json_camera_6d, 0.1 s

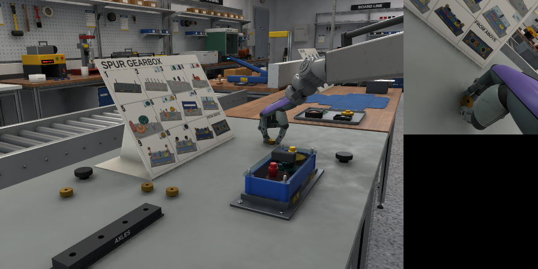R 210 14 1004, 2 97 25, -82 -13 56, 18, tips 15 30 122, 24 63 123, 6 63 123, -9 31 77, -18 32 69. Base. Camera 1137, -2 -97 -25
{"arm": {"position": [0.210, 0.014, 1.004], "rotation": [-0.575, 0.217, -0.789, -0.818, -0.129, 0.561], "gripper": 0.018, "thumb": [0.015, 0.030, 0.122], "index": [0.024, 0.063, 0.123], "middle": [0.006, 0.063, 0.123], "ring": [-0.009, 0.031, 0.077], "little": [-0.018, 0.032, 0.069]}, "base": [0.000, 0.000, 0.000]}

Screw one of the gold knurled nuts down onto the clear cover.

{"arm": {"position": [0.210, 0.014, 1.004], "rotation": [-0.575, 0.217, -0.789, -0.818, -0.129, 0.561], "gripper": 0.002, "thumb": [0.017, 0.046, 0.117], "index": [0.023, 0.054, 0.121], "middle": [0.006, 0.055, 0.120], "ring": [-0.009, 0.030, 0.073], "little": [-0.016, 0.031, 0.065]}, "base": [0.000, 0.000, 0.000]}
